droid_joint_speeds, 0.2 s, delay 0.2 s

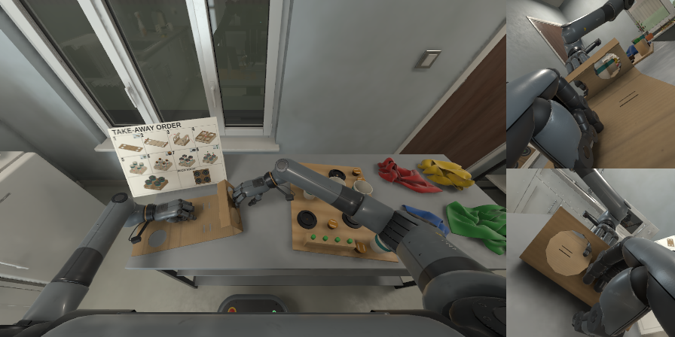R joints 37 36 -52 92 105 -56 -70, 471 35 48, -8 37 -92, -20 90 38, 37, tips 17 20 123, 26 73 125, 6 73 124, -15 74 121. L joints -5 39 -1 88 117 -78 -94, 431 243 13, 14 -63 -76, -18 74 -65, 0, tips 23 -44 81, 23 -47 124, 6 -44 75, -13 -40 67. Torso joints 741. Base. Head 0 49. Camera 125 -2 654, 66 0 -75, 0 -100 0

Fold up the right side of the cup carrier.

[-0.15, -0.27, 0.19, -0.32, 0.29, -0.12, -0.48, 0.60, 0.000, 0.000, 0.000, 0.000, 0.000, 0.000, 0.000, 0.000, 0.000, 0.000, 0.000, 0.000, 0.00, 0.00, 0.00, 0.00, 0.00, 0.00, 0.00, 1.00, 0.000, 0.000, 0.000, 0.000, 0.000, 0.000, 0.000, 0.000, 0.000, 0.000, 0.000, 0.000, 0.000, 0.000, 0.000, 0.00, 0.00, 0.00]
